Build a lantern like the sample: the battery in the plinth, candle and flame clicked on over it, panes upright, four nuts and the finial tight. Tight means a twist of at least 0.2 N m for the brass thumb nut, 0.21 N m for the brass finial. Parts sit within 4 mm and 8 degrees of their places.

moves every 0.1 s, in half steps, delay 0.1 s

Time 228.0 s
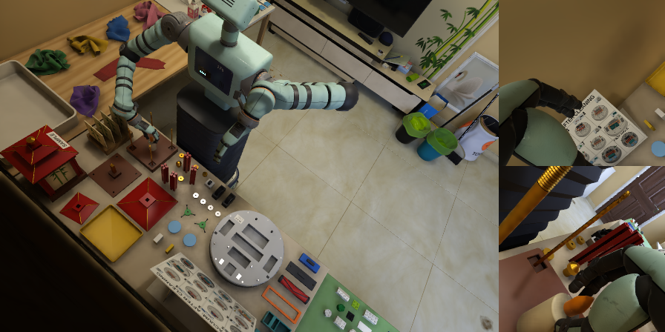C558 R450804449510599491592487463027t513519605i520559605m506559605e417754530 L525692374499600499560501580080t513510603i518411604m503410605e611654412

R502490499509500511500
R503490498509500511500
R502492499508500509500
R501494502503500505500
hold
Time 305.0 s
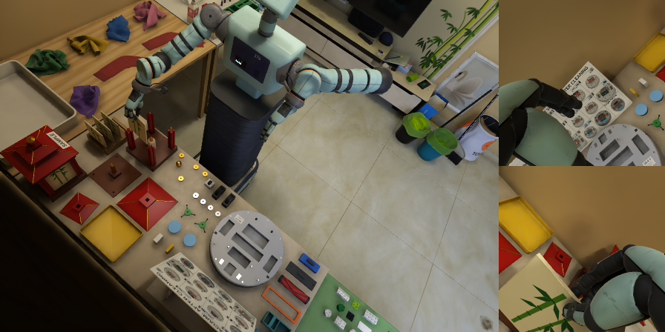C558 R441747436499600500442500419000t514535604i519547604m504546603e454746515 L562692399499600499560501580080t513510603i518411604m503410605e648654438

R501496502
R501496502499498498500
R499500503501492497500
R498502504502488499500
R498504504502486499500
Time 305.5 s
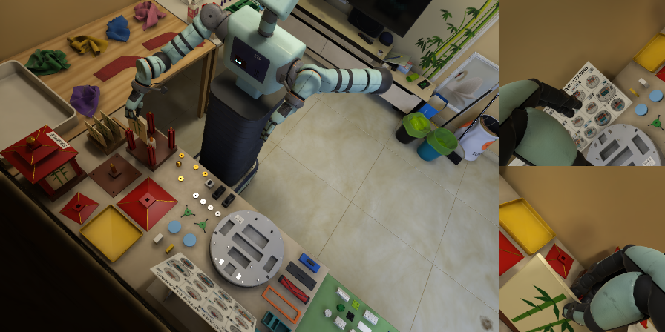C558 R441748436500600501445501416000t514535604i519547604m504546603e454746516 L562692399499600499560501580080t513510603i518411604m503410605e648654438

R499506503501486497500
R500516504502490499500
R500526504
R499518503500500500500
R501502502
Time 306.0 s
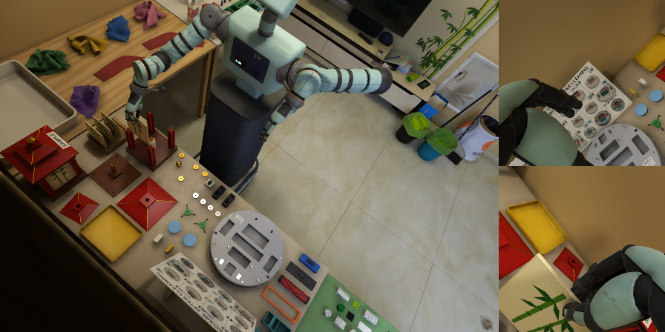C558 R440753436501600502452502412000t514535604i519547604m504546603e454748518 L562692399499600499560501580080t513510603i518411604m503410605e648654438

hold
hold
hold
hold
R500498504
R500502504
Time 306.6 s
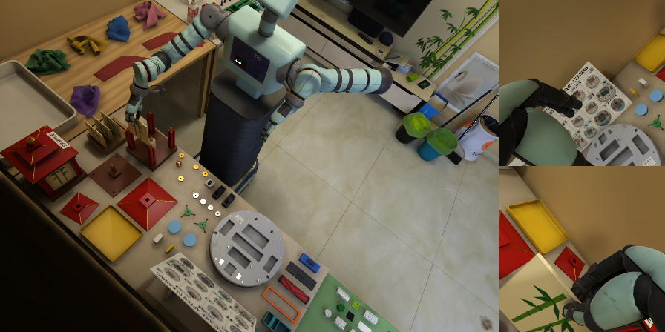C558 R440753436501600502452502412000t514535604i519547604m504546603e454748518 L562692399499600499560501580080t513510603i518411604m503410605e648654438

R499506503
R501508502
R501508502
R501508502
R499508503
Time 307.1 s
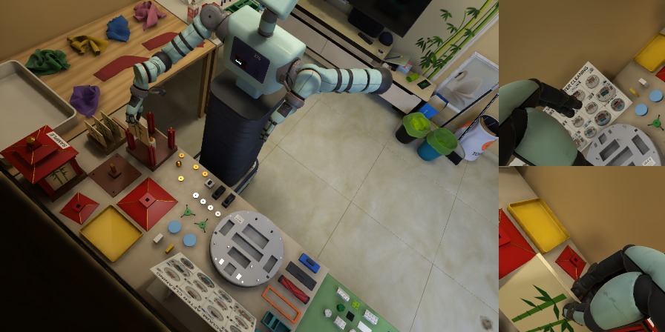C558 R440755436501600502452502412000t514535604i519547604m504546603e454749519 L562692399499600499560501580080t513510603i518411604m503410605e648654438

R499508503
hold
hold
R502498503
hold
hold
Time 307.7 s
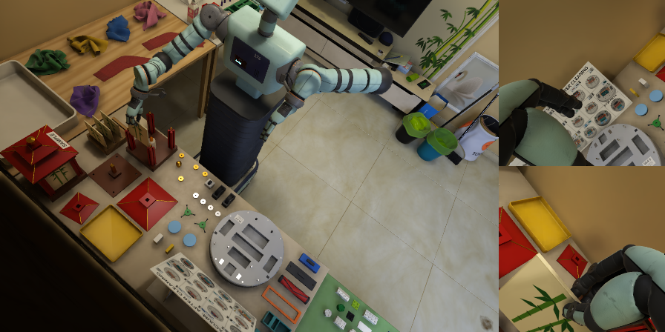C558 R440757436501600502452502412000t514535604i519547604m504546603e455750520 L562692399499600499560501580080t513510603i518411604m503410605e648654438

hold
R499518503
R499544503
R499562503
R499570503500502500500
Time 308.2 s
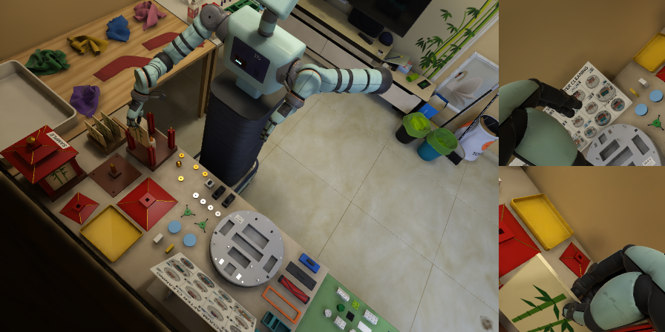C558 R440764436501600502452502412000t514535604i519547604m504546603e457753523 L562692399499600499560501580080t513510603i518411604m503410605e648654438

R501572502
R501568502
R500556504
R500544504
R501534502
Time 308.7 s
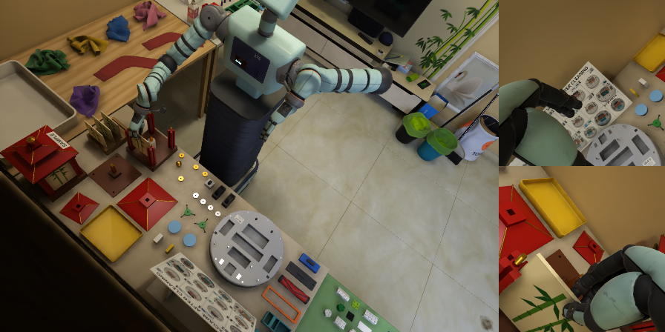C558 R440783437501600502452503413000t514535604i519547604m504546603e460758527 L562692399499600499560501580080t513510603i518411604m503410605e648654438

R501524502
R501518502
R499514503
R499508503
hold
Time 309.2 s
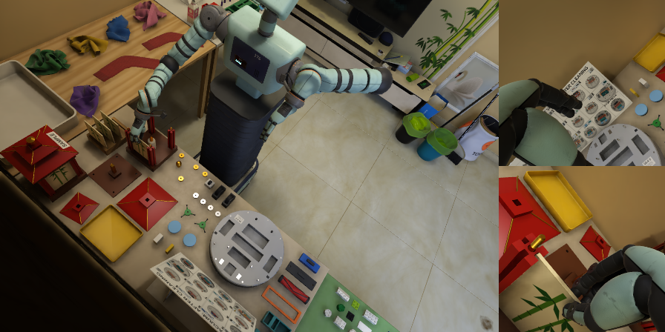C558 R440789436501600502452503413000t514535604i519547604m504546603e462759528 L562692399499600499560501580080t513510603i518411604m503410605e648654438

hold
Rt500510496i499495498m500495498
Rt500504499i500498499m500498499
Rt500499500i500501500m500501500
Rt500499500i500501500m500502500
Rt500499500i500502500m500502500
Rt500498500i500503500m500503500
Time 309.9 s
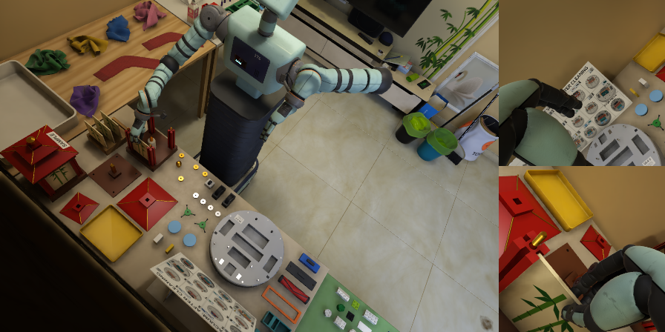C558 R440790437501600502452503413003t513533604i518549604m504547603e462759528 L562692399499600499560501580080t513510603i518411604m503410605e648654438

Rt500492500i500506501m500506501
Rt500487500i501510501m501511502
hold
hold
Rm501502501
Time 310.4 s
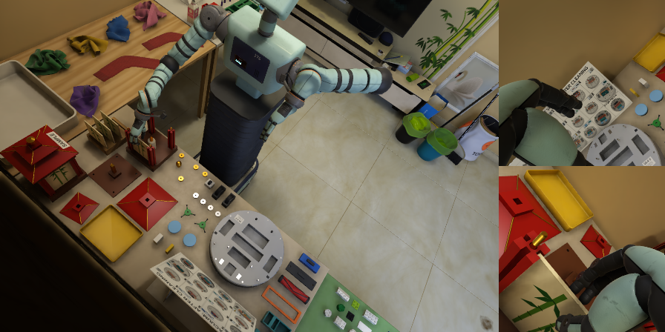C558 R440790437501600502452503413026t513520604i519559605m504558605e462759528 L562692399499600499560501580080t513510603i518411604m503410605e648654438

hold
R501492502m501501500
R501470502
R496444505
R482428516500502500500
R465424527500504500500
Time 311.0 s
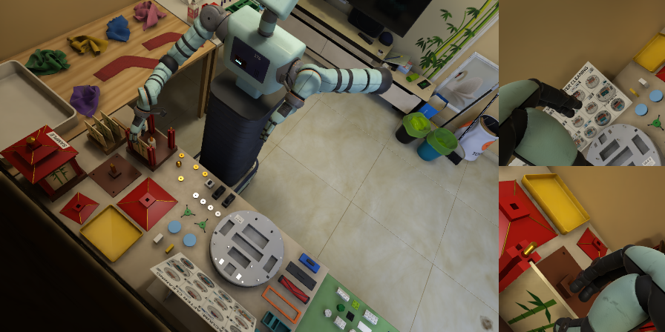C558 R439782437501600502451502413028t513519604i519560605m506560605e459757527 L562692399499600499560501580080t513510603i518411604m503410605e648654438

R439438546500508500500
R417458563498508501500
R406480572498508501500
R406496572498510501500
R412514566498510501500
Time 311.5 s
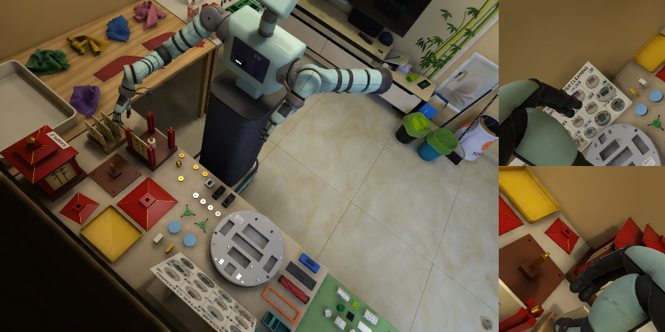C558 R419770452501600501445501416028t513519604i519560605m506560605e451752539 L562692399499600499560501580080t513510603i518411604m503410605e648654438

R422530560498508501500
R443542544501506502500
R465548527501504502500
R484544515499504503500
R494536509
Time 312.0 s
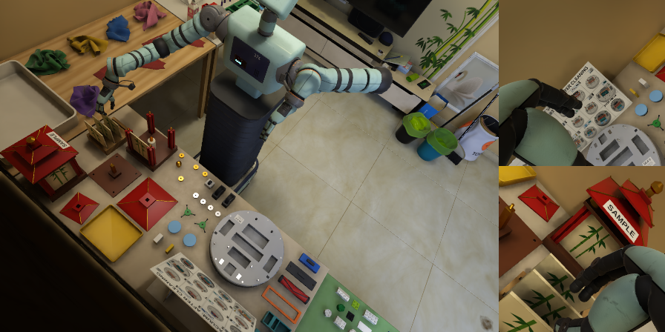C558 R403781464501600500440501420028t513519604i519560605m506560605e451752545 L562692399499600499560501580080t513510603i518411604m503410605e648654438

R499520503
R501504502
hold
hold
R501516502t500502500i501498500m500498500
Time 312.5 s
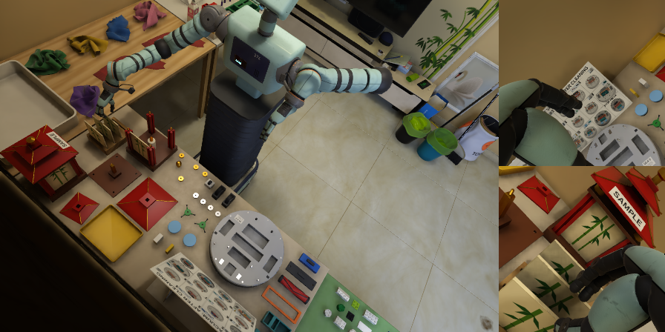C558 R402785464500600500440500420028t513519604i519560605m506560605e452753546 L562692399499600499560501580080t513510603i518411604m503410605e648654438

R501534502500502500500t500504500i500498500m500499500
R500536500t499501500i500498500m500499500
R501532502t500503500i500498500m500498500
R501526502t500499500i500499500m500499500
R501520502t500499500i500501500
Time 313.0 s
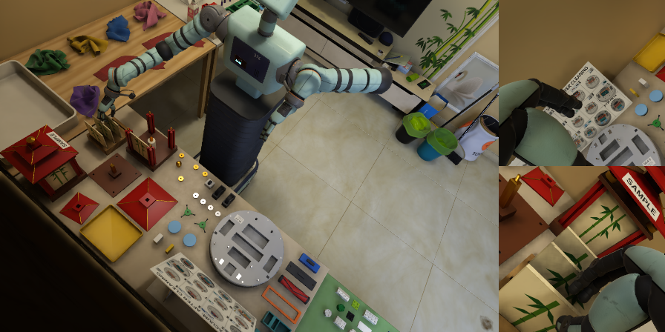C558 R402795464500600500439500421022t513522604i520557605m506557605e454756545 L562692399500600499560501580080t513510603i518411604m503410605e648654438

R501510502i500501500
hold
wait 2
Rt500505501i499497501m498497501
Rt500506500i499496500m498495499
Rt500507500i499495499m498495499
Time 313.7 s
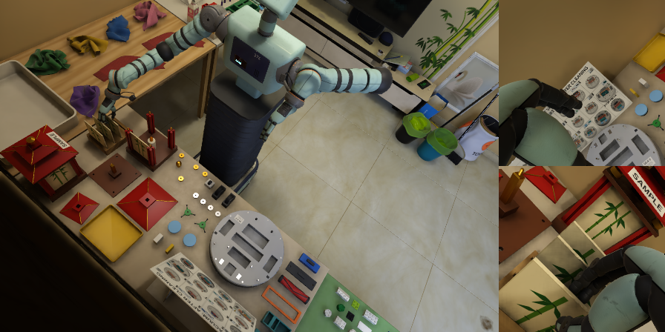C558 R402796464500600500439500421021t513523605i519557606m504556606e454756545 L562692399499600499560501580080t513510603i518411604m503410605e648654438

Rt501508499i499494498m499494498
Rt501508499i499495499m500495499
Rt501508499i499496500m500495499
Rt501507499i500496500m500495499
Rt501507499i500495499m500495499
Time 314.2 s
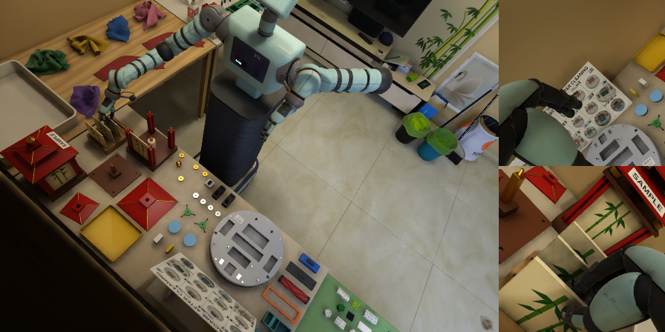C558 R402796464500600500439500421003t514533604i518549605m503548604e454756545 L562692399500600499560501580080t513510603i518411604m503410605e648654438

Rt501510497i500494498m501494498
Rt500511496i499493497m501494497
Rm501493496
Rt500512495i499493497
R501492502
R501468502t499513494e499498498
R503442501
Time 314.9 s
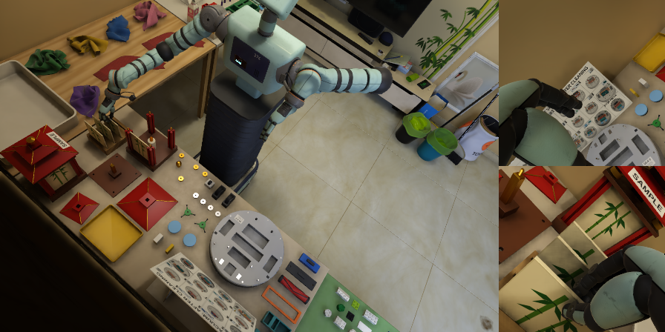C558 R402795464500600500439500421000t514534604i518546604m504546603e454756545 L562692399500600499560501580080t513510603i518411604m503410605e648654438

R509418499499490498500
R518402495500478500500
R533392488500464500500
R548390481500450500500
R555394479500442500500
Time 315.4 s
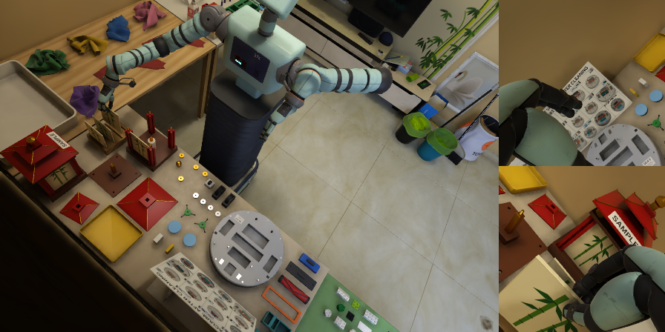C558 R407771462499600500457499410000t513534604i518546604m504546603e447748546 L562692399500600499560501580080t513510603i518411604m503410605e648654438

R560400478501440497500e469456474
R564410478501438497500
R568418476499438498500
R574430471499438498500
R582442469501438497500
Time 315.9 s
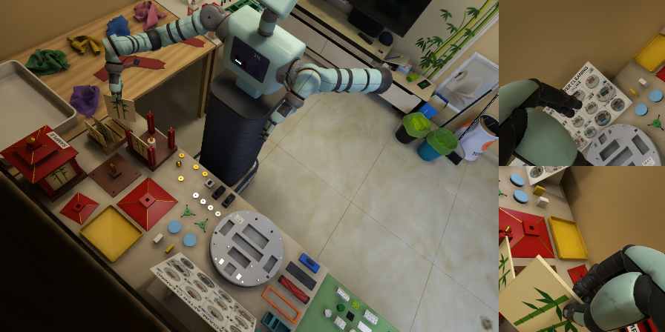C558 R425747455499600500513500401000t513534604i518546604m504546603e440736537 L562692399500600499560501580080t513510603i518411604m503410605e648654438

R590456466501438497500e497474443
R598470464499438498500e505486437
R603486460499442498500e512492438
R601500461499448498500e520500438
R585512469500456500500e525508446
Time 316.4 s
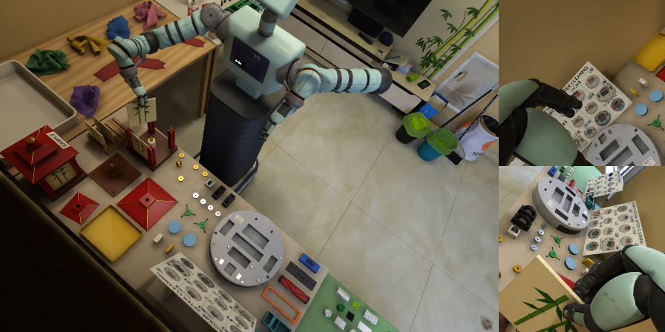C558 R450739445500600500565500424000t513534604i518546604m504546603e442732521 L562692399500600499560501580080t513510603i518411604m503410605e648654438

R564524478500468500500
R541530486499478498500
R522530493499484498500
R510518501
R502504503500498500500
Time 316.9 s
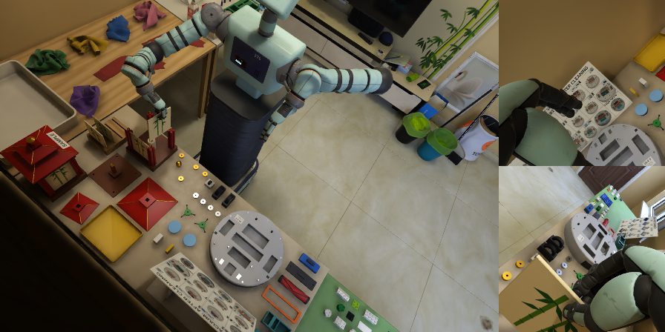C558 R464747440500600500581500442000t513534604i518546604m504546603e447736515 L562692399499600499560501580080t513510603i518411604m503410605e648654438

hold
hold
R499502503502496499500
R498506504503492498500
R498506504504490500500
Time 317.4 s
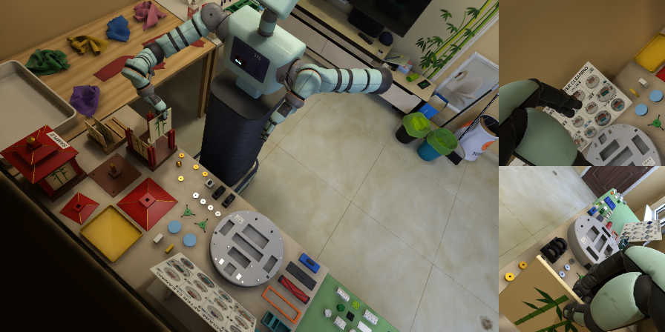C558 R463747440501600501582500443000t513534604i518546604m504546603e447736515 L562692399499600499560501580080t513510603i518411604m503410605e648654438

R498508504503492501500
R499518503503496501500
R499530503
R500520504
R502504503
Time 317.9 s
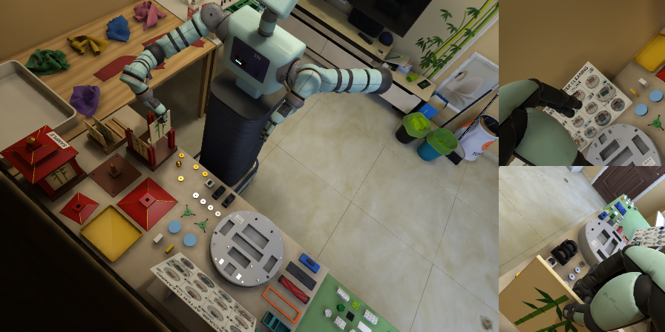C558 R463754440501600504585501448000t513534604i518546604m504546603e448737515 L562692399499600499560501580080t513510603i518411604m503410605e648654438

hold
hold
hold
R499496503
R498498501
R499502503
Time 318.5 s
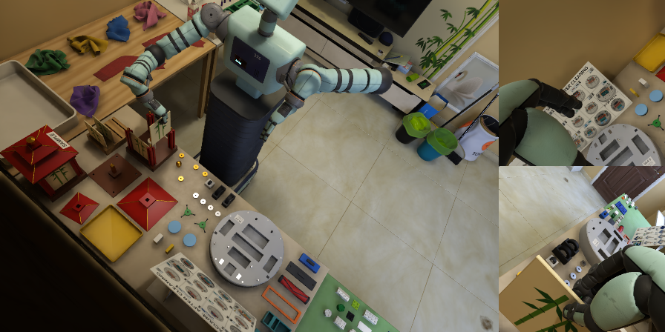C558 R463754440501600504585501448000t513534604i518546604m504546603e448737515 L562692399499600499560501580080t513510603i518411604m503410605e648654438

R499506503
R499508503
R501508502
R501508502
R500508504
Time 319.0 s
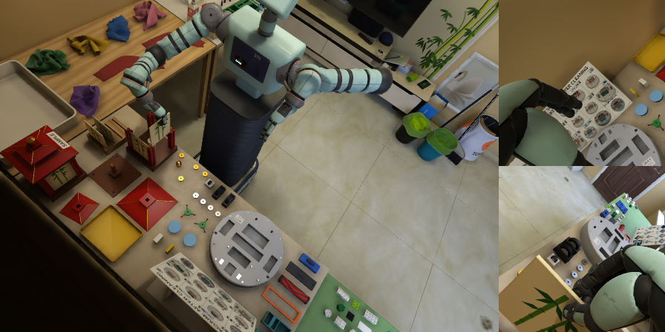C558 R463756440501600504585501448000t513534604i518546604m504546603e449739515 L562692399499600499560501580080t513510603i518411604m503410605e648654438

R500506504
R501502502
hold
hold
R501520502e513518499
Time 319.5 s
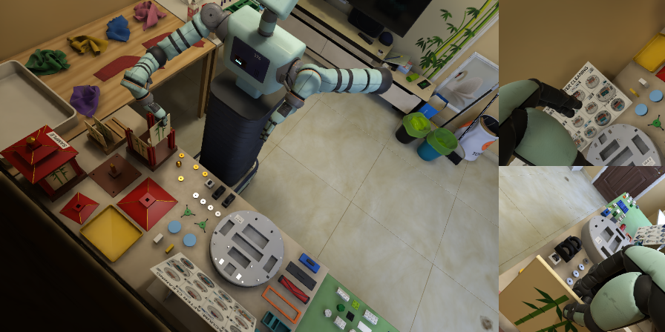C558 R463758440501600504585501448000t513534604i518546604m504546603e449740515 L562692399499600499560501580080t513510603i518411604m503410605e648654438

R501544502e523532502
R500560504
R500570504
R499572503498500501500
R501566502
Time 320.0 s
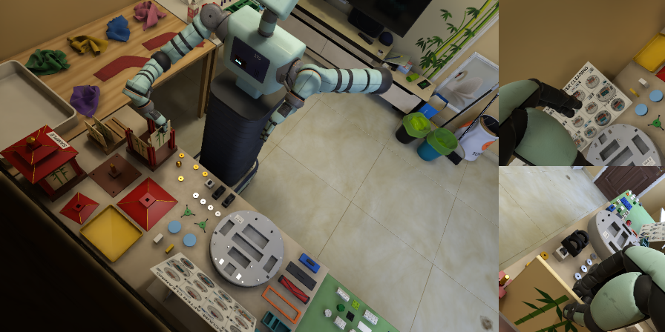C558 R463774440501600504585501448000t513534604i518546604m504546603e456749517 L562692399499600499560501580080t513510603i518411604m503410605e648654438

R502556503
R501544502
R501534502e519516497
R501524502
R501518502
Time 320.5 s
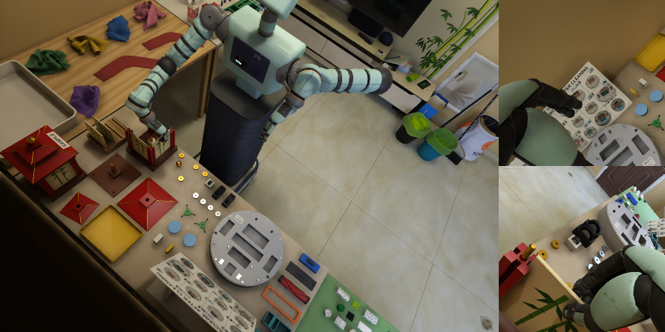C558 R463787440501600503586501448000t513534604i518546604m504546603e461754517 L562692399499600499560501580080t513510603i518411604m503410605e648654438

R499514503
R499506503
hold
hold
Rt499502500i500497499m500497499
Rt501500500i500499500m500499500
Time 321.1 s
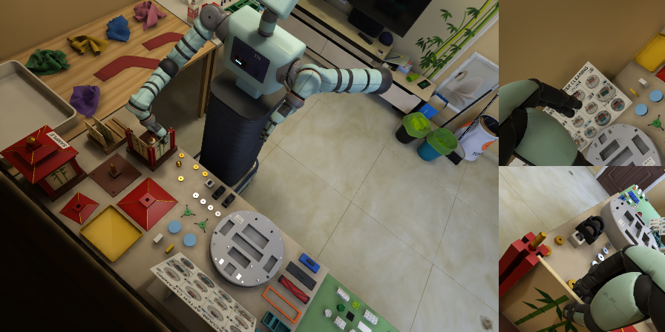C558 R463790440501600503585501448000t513534604i518546604m504546603e462755517 L562692399499600499560501580080t513510603i518411604m503410605e648654438

Rt500499500i500501500m500501500
Rt500500499i500502500m500502500
Rt500499499i500503500m500503500
Rt500498500i500503500m500503500
Rt500489500i500510501m500510501
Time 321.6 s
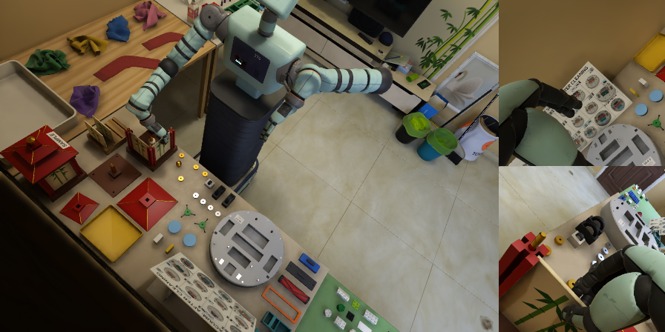C558 R463790440501600503585501448005t513531604i518550604m504549603e462755517 L562692399499600499560501580080t513510603i518411604m503410605e648654438

Rt500488501i501510501m500510502
Ri502507501m501508502
hold
hold
Rm500501500
hold
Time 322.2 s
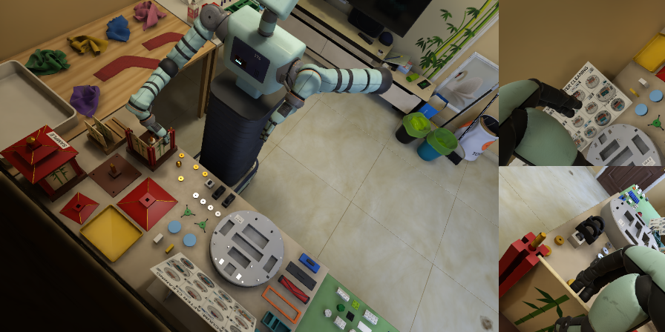C558 R463790440501600503585501448027t513520605i520559606m505559605e462755517 L562692399499600499560501580080t513510603i518411604m503410605e648654438

Ri500501500
R501484502
R499460503
R490438506500510500500
R470426509500526500500
R446432516499542498500
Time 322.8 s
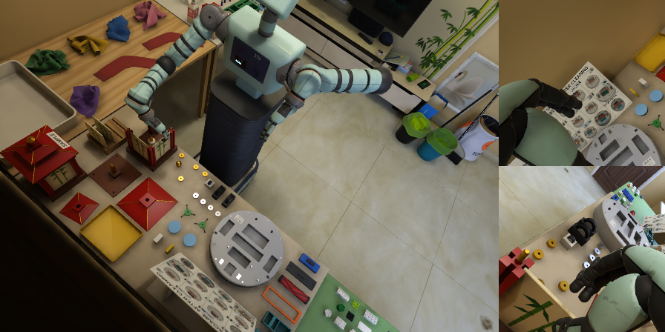C558 R461781441500600503582501443028t513519605i520560606m505560605e459753518 L562692399499600499560501580080t513510603i518411604m503410605e648654438

R425450520499552498500e475490535
R412468523498556501500e482496535
R412480523498558501500e487500535
R415490523498558501500
R419494521498558501500
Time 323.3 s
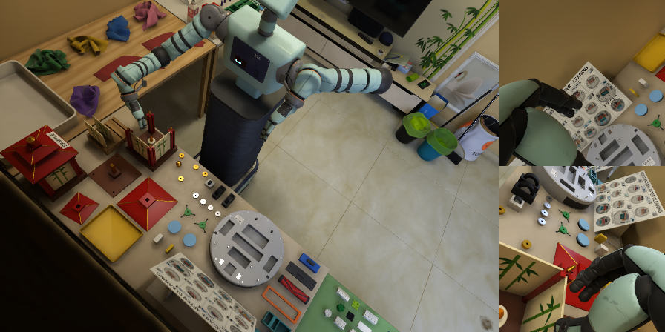C558 R437770446502600501538500408028t513519605i520560606m505560605e451750529 L562692399499600499560501580080t513510603i518411604m503410605e648654438

R420496520499558503500
R421500522501558502500
R419502521499558503500
R419506521499558503500e502502506
R419512521499556503500e503504501
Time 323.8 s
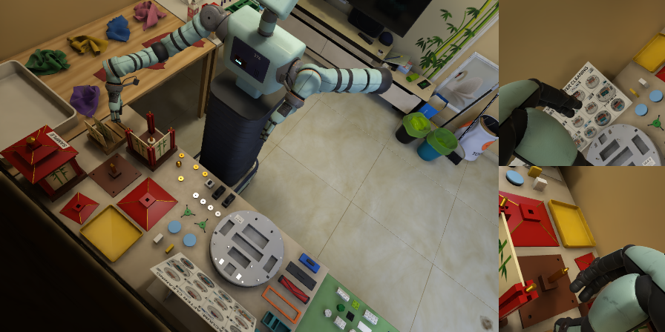C558 R414771452502600500483500401028t513519605i520560606m505560605e450750535 L562692399499600499560501580080t513510603i518411604m503410605e648654438

R418522519499554503500
R426534519502550503500
R446542516502540503500
R466544510499530503500
R484540505499522503500
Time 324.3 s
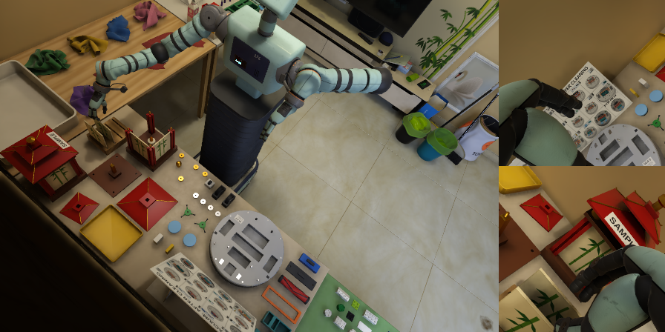C558 R396781456501600500445500417028t513519605i520560606m505560605e450750533 L562692399500600499560501580080t513510603i518411604m503410605e648654438

R495530503501512502500
R501514502501504502500
hold
hold
hold
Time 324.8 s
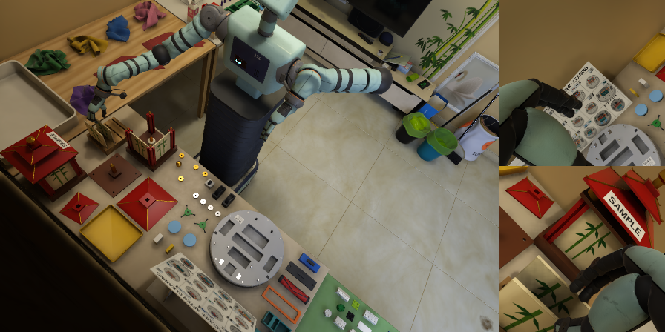C558 R396785456500600500440500420028t513519605i520560606m505560605e452752533 L562692399499600499560501580080t513510603i518411604m503410605e648654438

hold
R499516503500502500500t500502500i500498500m500498500
R499534503t500505499
R501534502t500501500
R501530502
R499526503
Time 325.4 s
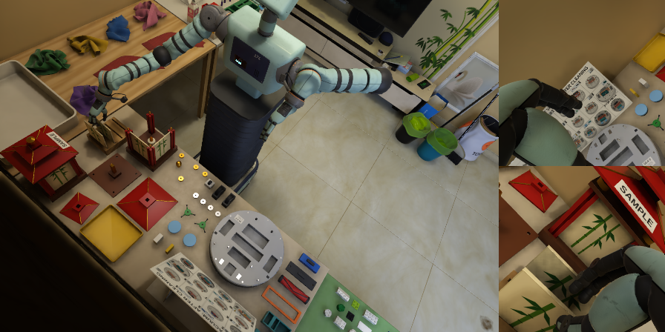C558 R395793456500600500439500421024t513522605i520558606m505558605e453753533 L562692399499600499560501580080t513510603i518411604m503410605e648654438

R501520502
R501510502
R501500502
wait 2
Rt500507500i499497500m498496501
Ri499496500m498495499
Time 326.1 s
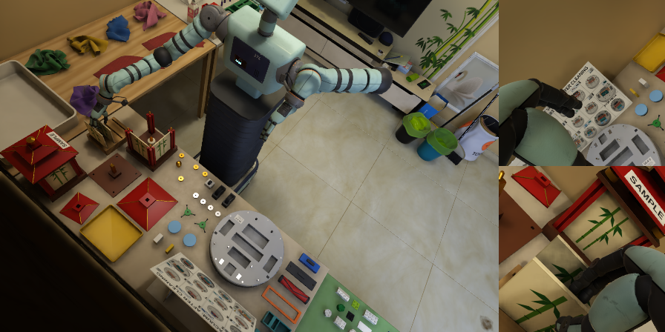C558 R395796456500600500439500421022t513522605i519557606m505557606e454754533 L562692399499600499560501580080t513510603i518411604m503410605e648654438

Rt500508500i499496500m499494499
Rt501508499i499495499m500494498
Rt501509498i500495499m500494498
Rt501508498i500495499m500494498
Ri500495499m500495498
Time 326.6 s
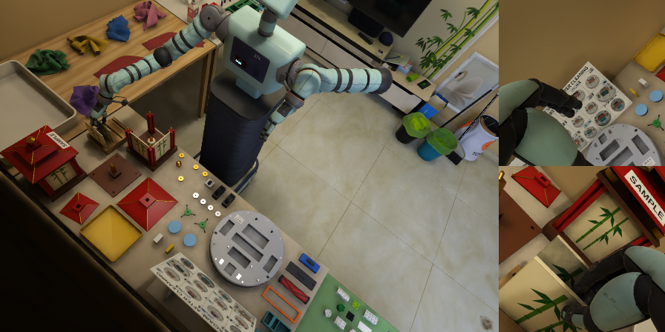C558 R395796456500600500439500421003t514534604i518550605m503548603e454754533 L562692399500600499560501580080t513510603i518411604m503410605e648654438

Rt501508498i499495499m500495499
Rt501509497i499495498m500495498
Rt500510497i499495498m501494498
Rt500511496i500494498m501494497
Rt500512495m501493496
R501492502t500513495
R501468502
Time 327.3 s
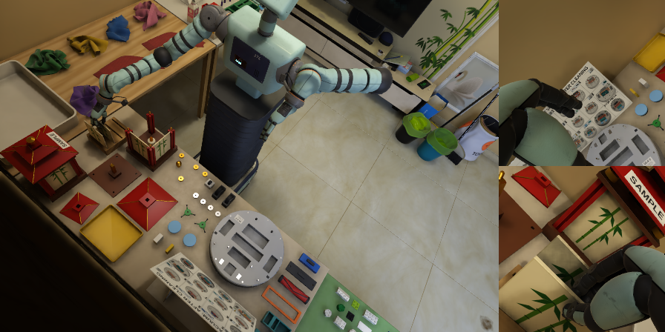C558 R395796456500600500439500421000t514535604i518547604m504546603e454753533 L562692399500600499560501580080t513510603i518411604m503410605e648654438

R503440501498498501500
R508420502500486500500
R514408503500470500500
R524408504500454500500
R532418506500442500500
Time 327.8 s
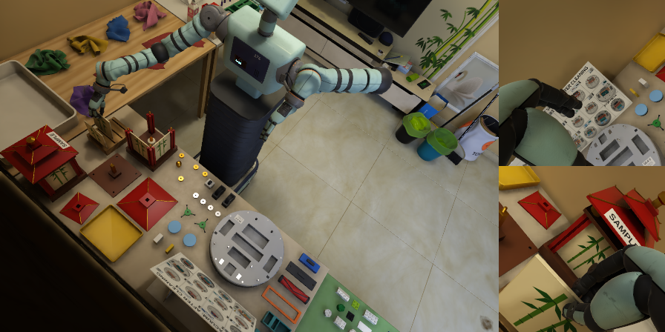C558 R398775456499600500458500409000t514535604i518547604m505546603e449749535 L562692399499600499560501580080t513510603i518411604m503410605e648654438

R535428503499438498500
R538434504501438497500
R543440504502436499500
R547446503500436500500e485474484
R553452504499438498500e489478483
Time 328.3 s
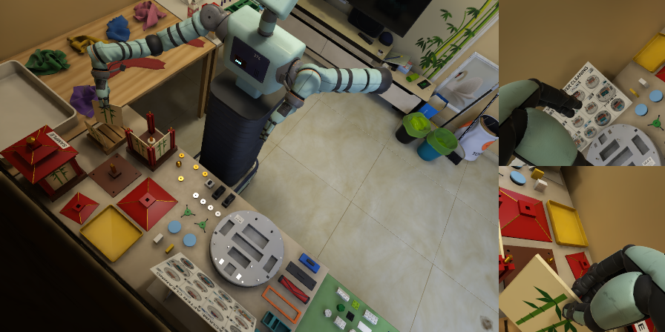C558 R408760457499600500510500400000t514535604i518547604m505546603e444742535 L562692399500600499560501580080t513510603i518411604m503410605e648654438

R558458506501438497500
R565464506501438497500
R570468505501438497500
R570472505502442499500
R568478506502450499500
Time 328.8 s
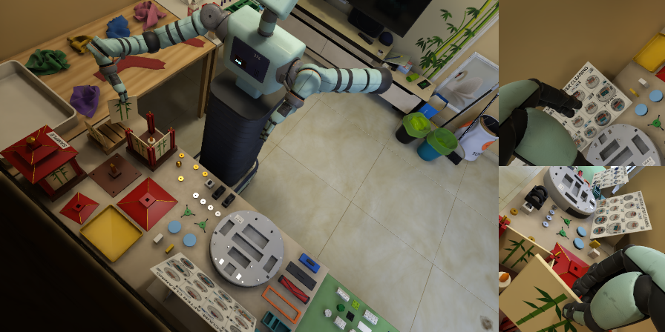C558 R427749458499600500567500426000t514535604i518547604m505546603e440735532 L562692399500600499560501580080t513510603i518411604m503410605e648654438

R559484507501462497500
R545488504501472497500
R527492502
R511496502501496497500
hold
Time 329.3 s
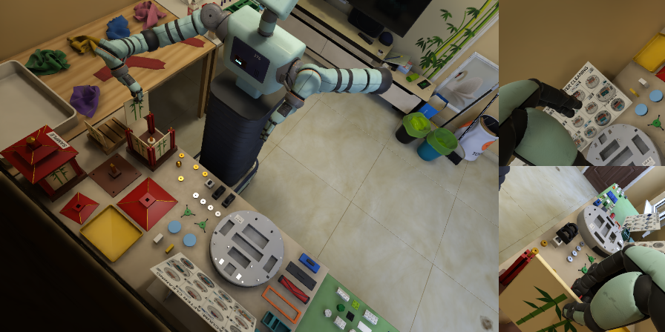C558 R437747459500600500581500442000t514535604i518547604m505546603e439733531 L562692399499600499560501580080t513510603i518411604m503410605e648654438

hold
R498502501503494498500
R498504501506488498500
R498504501507486500500
R498506501507486500500
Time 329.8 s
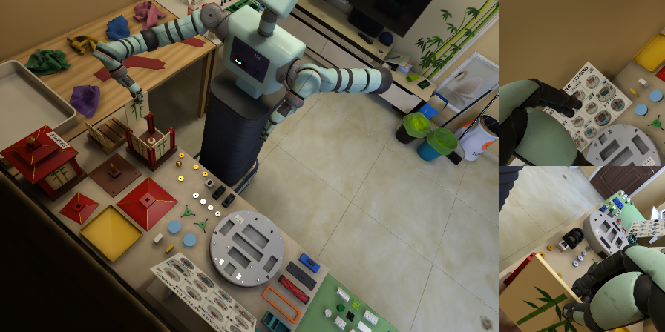C558 R437748459501600503585501447000t514535604i518547604m505546603e439732530 L562692399499600499560501580080t513510603i518411604m503410605e648654438

R498518501504492500500e507506486
R501528502e512522492
R502518503
R501504502
hold
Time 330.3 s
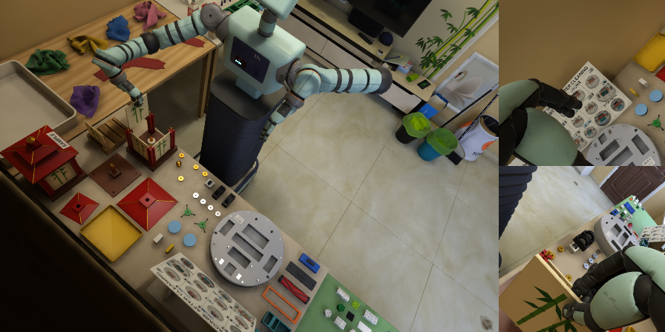C558 R436753459501600506587502451000t514535604i518547604m505546603e440733528 L562692399499600499560501580080t513510603i518411604m503410605e648654438

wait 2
R502496506
hold
R502498506
hold
R501502502
